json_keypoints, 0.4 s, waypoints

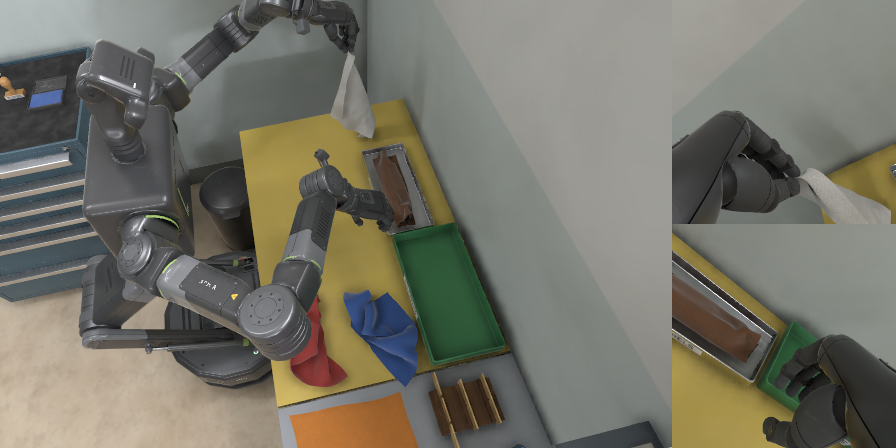R 512 -155 134, 0 0 -100, 100 0 0, 30, tips 15 24 125, 21 69 125, 4 69 125, -12 69 122, -28 71 109. L 563 231 332, 25 2 -97, -96 -9 -25, 0, tips 15 -40 125, 22 -52 126, 4 -51 125, -12 -47 121, -27 -48 110. Base. Camera 358 -688 1037, 7 51 -86, 97 -23 -6
{"right": {"points": [512.9, -154.5, 254.0, 487.5, -155.0, 134.1, 537.2, -154.9, 133.9], "thumb": [14.9, 24.4, 124.6], "index": [21.1, 69.0, 125.1], "middle": [3.7, 69.1, 125.2], "ring": [-12.3, 69.0, 121.9], "little": [-27.7, 71.0, 109.1]}, "left": {"points": [533.4, 228.6, 448.5, 553.2, 230.0, 329.7, 572.5, 231.9, 334.6], "thumb": [15.1, -39.6, 125.3], "index": [21.9, -51.7, 126.0], "middle": [4.3, -50.8, 125.2], "ring": [-12.3, -46.8, 121.3], "little": [-27.2, -48.5, 109.6]}, "base": [0.0, 0.0, 0.000]}

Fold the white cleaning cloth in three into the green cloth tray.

{"right": {"points": [512.9, -154.9, 253.8, 487.5, -155.2, 134.0, 537.2, -155.1, 133.7], "thumb": [14.8, 24.5, 124.6], "index": [21.1, 69.1, 125.0], "middle": [3.8, 69.2, 125.2], "ring": [-12.3, 69.1, 121.9], "little": [-27.7, 71.2, 109.1]}, "left": {"points": [494.1, 189.2, 484.5, 521.9, 189.5, 367.3, 540.9, 189.7, 373.5], "thumb": [16.6, -57.7, 118.8], "index": [20.5, -41.6, 122.0], "middle": [4.5, -46.6, 123.0], "ring": [-12.2, -47.4, 121.2], "little": [-27.1, -48.4, 109.6]}, "base": [-0.1, 0.0, 0.000]}
